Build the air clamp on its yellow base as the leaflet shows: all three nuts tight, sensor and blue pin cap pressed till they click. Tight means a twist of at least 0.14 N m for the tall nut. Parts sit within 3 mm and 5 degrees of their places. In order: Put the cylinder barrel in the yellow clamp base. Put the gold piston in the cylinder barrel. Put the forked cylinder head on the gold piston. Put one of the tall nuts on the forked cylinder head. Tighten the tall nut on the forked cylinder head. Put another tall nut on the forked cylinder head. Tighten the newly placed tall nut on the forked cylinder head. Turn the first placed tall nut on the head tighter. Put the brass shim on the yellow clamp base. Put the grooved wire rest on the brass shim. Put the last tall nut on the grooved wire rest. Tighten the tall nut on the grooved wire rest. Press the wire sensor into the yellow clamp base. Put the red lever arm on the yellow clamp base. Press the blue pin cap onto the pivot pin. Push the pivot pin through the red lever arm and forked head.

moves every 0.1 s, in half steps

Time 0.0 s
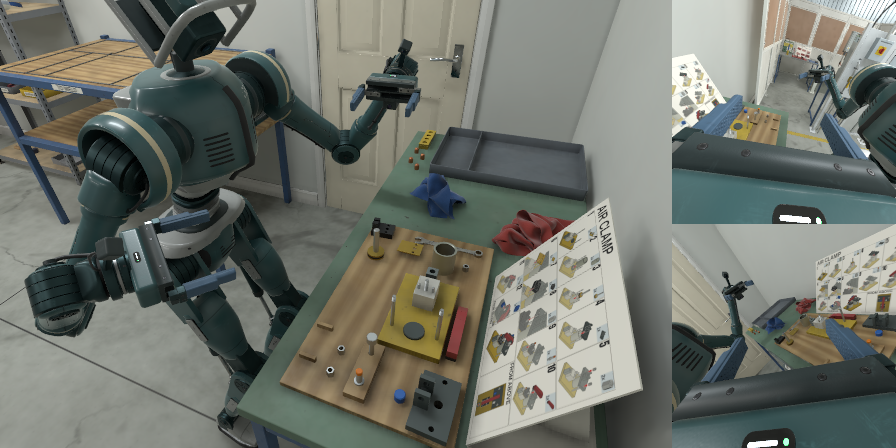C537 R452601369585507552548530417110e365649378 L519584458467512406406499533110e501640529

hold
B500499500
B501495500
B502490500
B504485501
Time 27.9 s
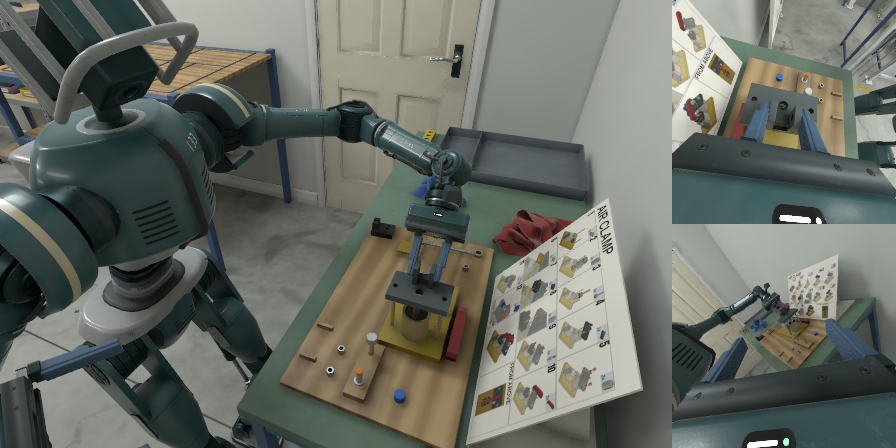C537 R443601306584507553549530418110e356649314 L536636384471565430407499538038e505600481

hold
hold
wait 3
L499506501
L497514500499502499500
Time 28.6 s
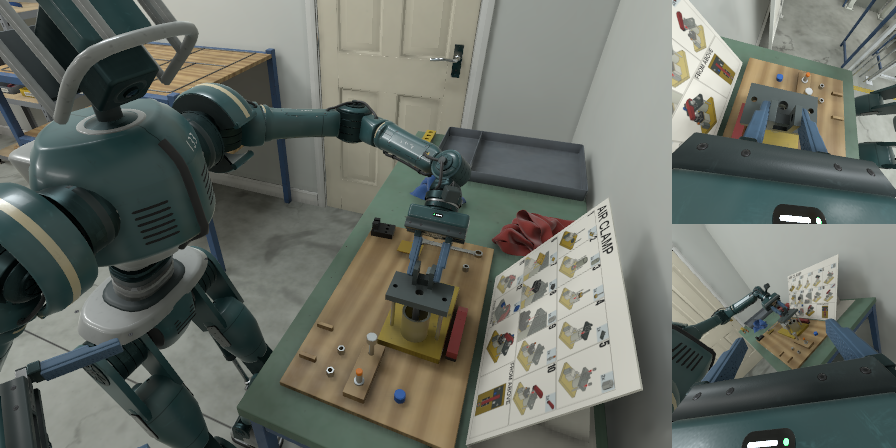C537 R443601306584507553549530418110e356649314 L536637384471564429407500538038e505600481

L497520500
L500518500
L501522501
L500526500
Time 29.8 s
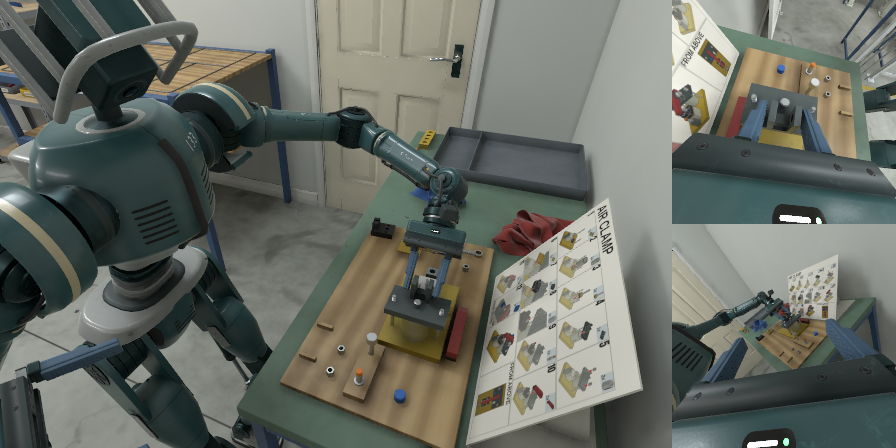C537 R443601306584507553549530418110e356649314 L536646384470564430408499539046e505603480

hold
hold
hold
L500478503
L501454504501498501500
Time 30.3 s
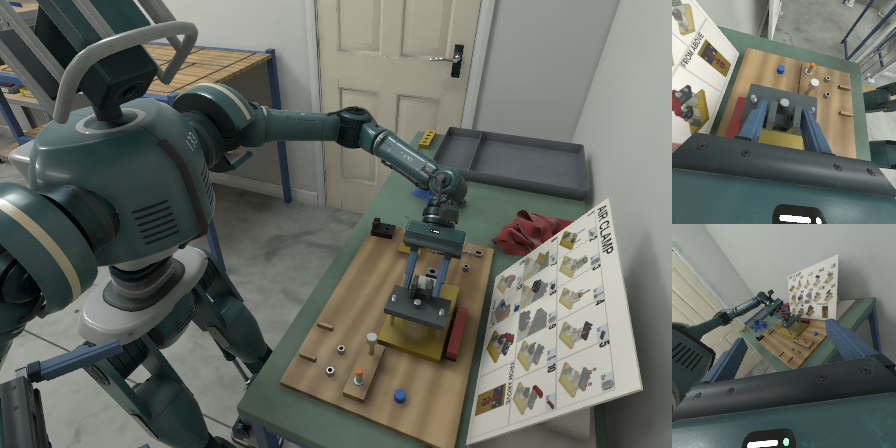C537 R443602306584507553549530418110e356649314 L536644384470564429408500539046e505603481

L508442509507492505500
L516450518514484512481
L529466533524472521500
L540482547533460527500
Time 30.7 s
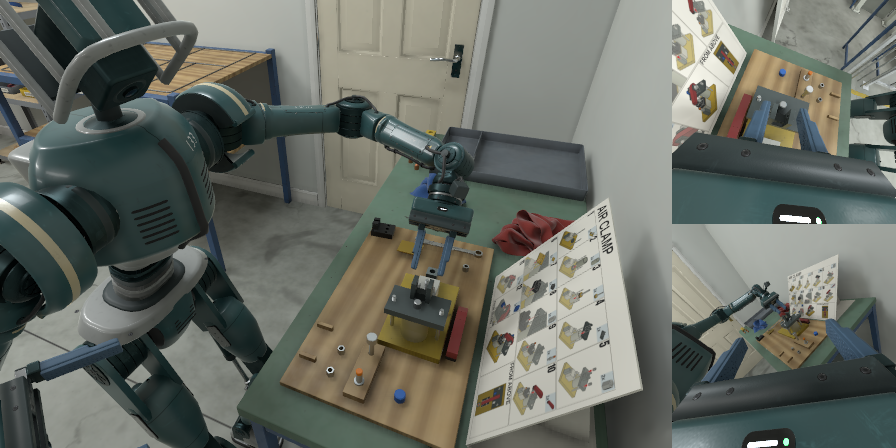C537 R443601306584507553549530418110e356649314 L539634388473569433404488527033e506596482

L545490553538454530500
L545494553538450530500
L547496552537448529500
L547500555536446524500
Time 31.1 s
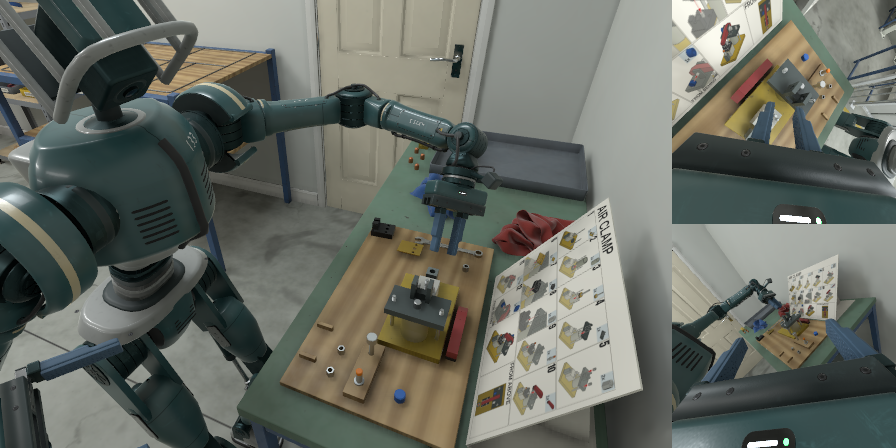C537 R443601306584507553549530418110e356649314 L548633399478580443407465487027e506590482

L547504555536446522500
L544508552534444520500
L541516549532442520500
L539524546530440516500e502484493
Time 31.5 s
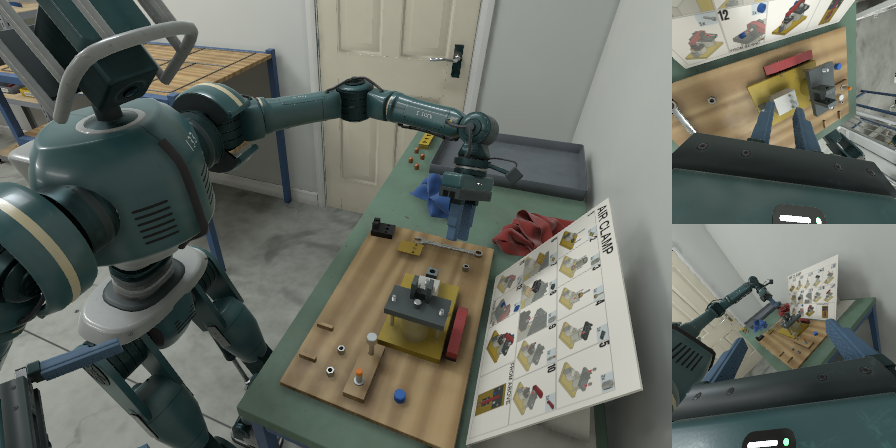C537 R443601306584507553549530418110e356649314 L557634411485589457428460443027e507586480

L536536540528440513500e502488493
L531544534528438510500e502496493
L527554533526438508500e502502493
Re500504494 L523558528524438505500e503502492
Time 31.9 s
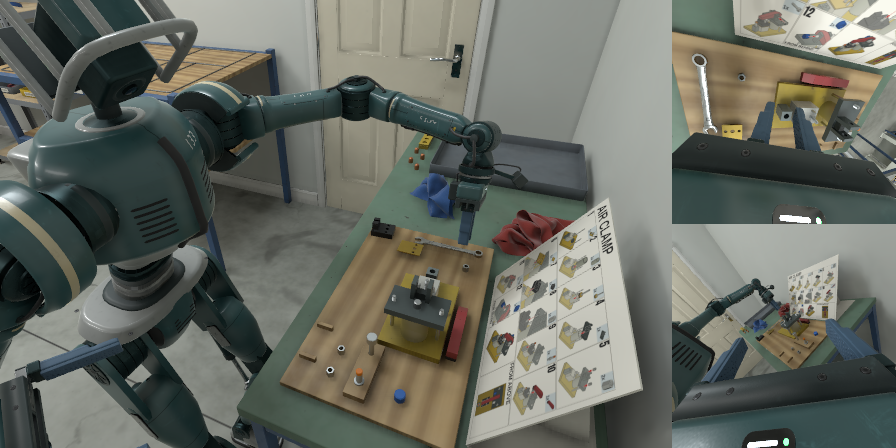C537 R443601306584507553549530418110e356648314 L564643418493595470465470412027e508585478

L523562528524438503500
L521560527524436503500
L521558527525436504500
L520560528525438504500
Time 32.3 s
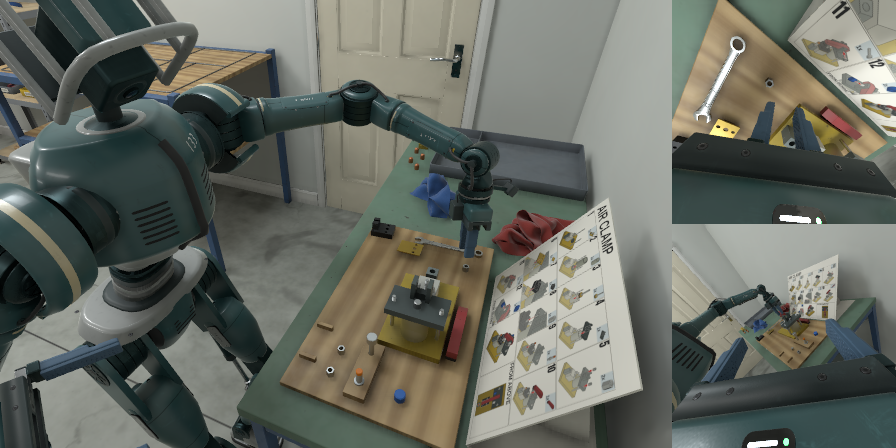C537 R443601306584507553549530418110e356649314 L568656424500599486509486401027e509586474

L518556526522442504500
L514548522518450502500
L509528513511470501500
L503512506506488500500
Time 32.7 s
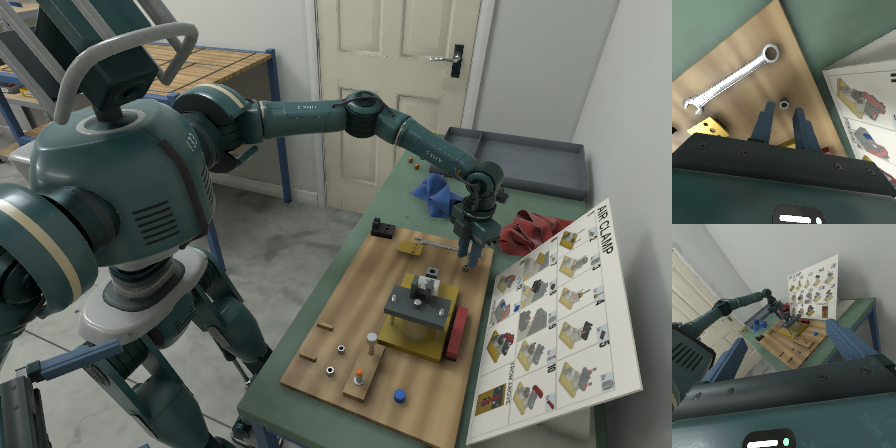C537 R443601306584507553549530418110e356649314 L571666429500600499542499409027e511590467

hold
hold
hold
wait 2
L501514499
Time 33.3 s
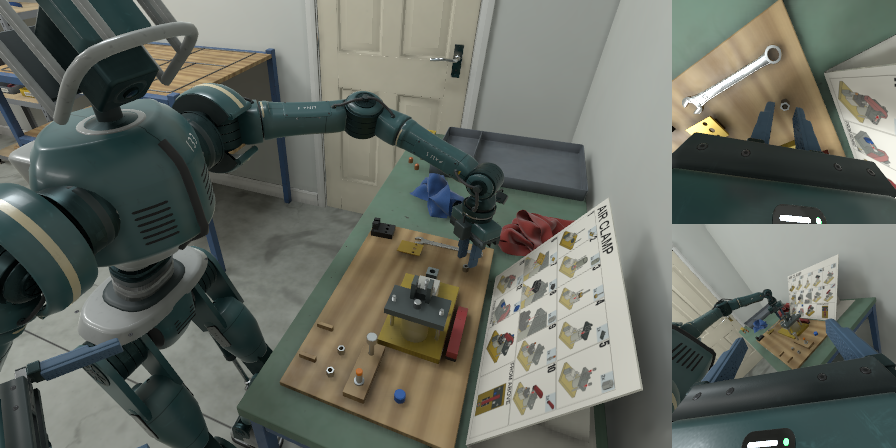C537 R443601306584507553549530418110e356649314 L572666429500600500543500410027e511590467

L500530497500502500500
L499534496
L499526499
L500514500
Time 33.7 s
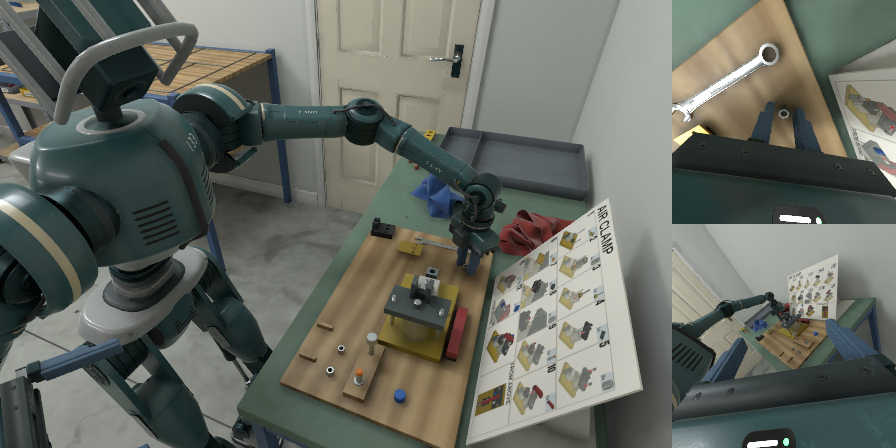C537 R443601306584507553549530418110e356649314 L571672429500600500543500410027e511593465

hold
hold
L500500500500502500473
hold
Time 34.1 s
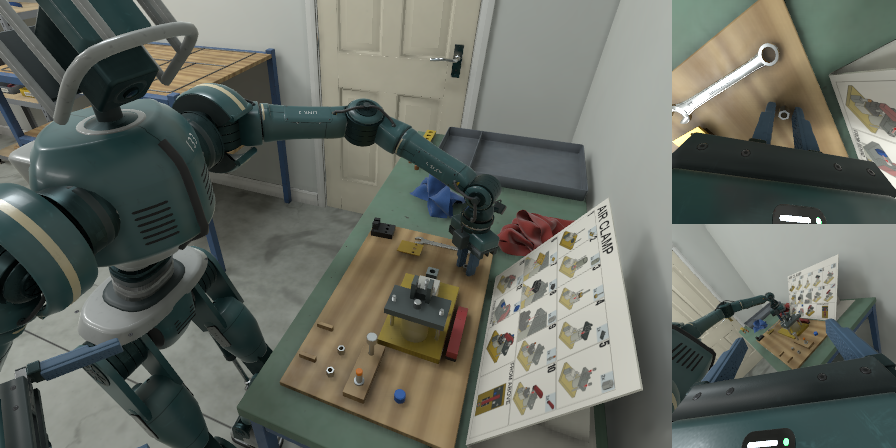C537 R443601306584507553549530418110e356649314 L571673429500600500542500409020e511594465

hold
hold
hold
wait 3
L496480496500496500500
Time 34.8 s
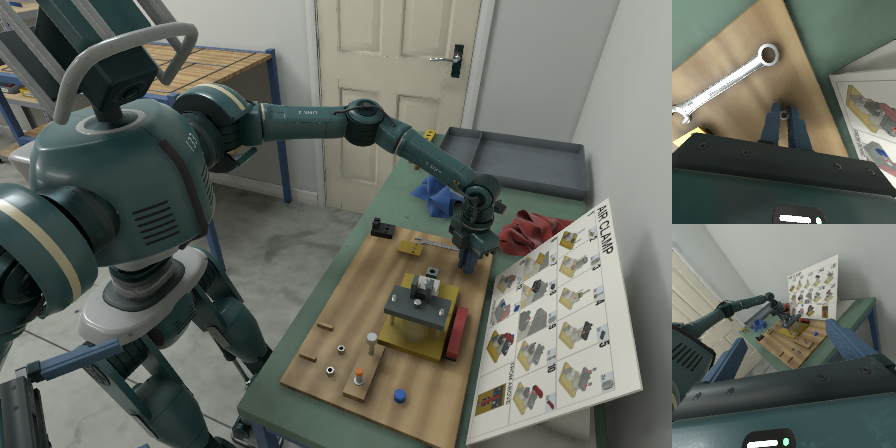C537 R443601306584507553549530418110e356649314 L571673429500600500542500409012e511594465

L492458491500494500500
L481432482500488500500
L470418476499482501500
L465406470500480500500
